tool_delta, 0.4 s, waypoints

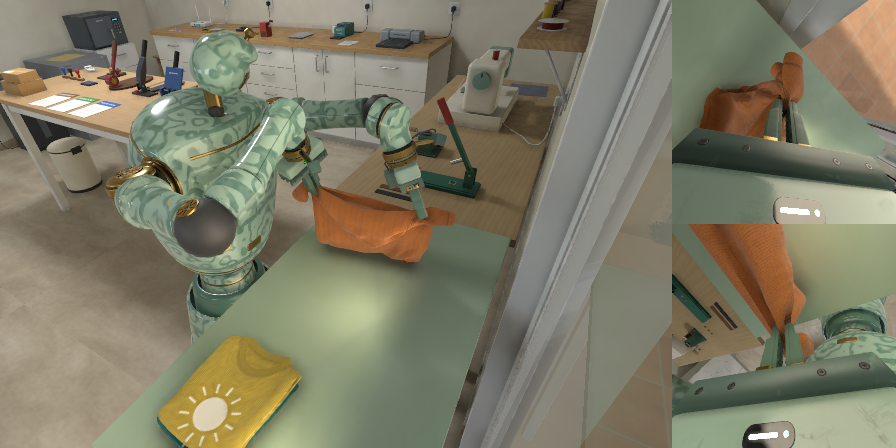R -71 475 796, 23 93 28, -69 36 -62, 6. L 166 476 682, 35 91 -20, -5 -20 -98, 7. Base. Camera 1492, -2 59 81, 100 4 0

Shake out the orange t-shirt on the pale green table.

R485452477513500499499 L528494466495509516499 B500500500
